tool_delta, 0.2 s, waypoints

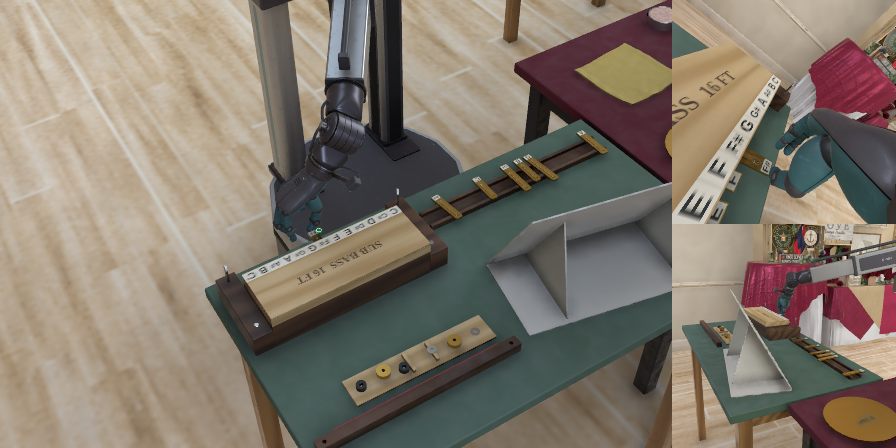R -156 1259 1234, 0 100 0, -92 0 -38, 26, tips 15 27 122, 23 68 123, 7 68 123, -9 31 78, -18 32 70. Base. Camera 1334, -5 71 70, 100 7 0

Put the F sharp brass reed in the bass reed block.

R519497499500500500501t500500500i500500500r500499499l500501501 B500500500
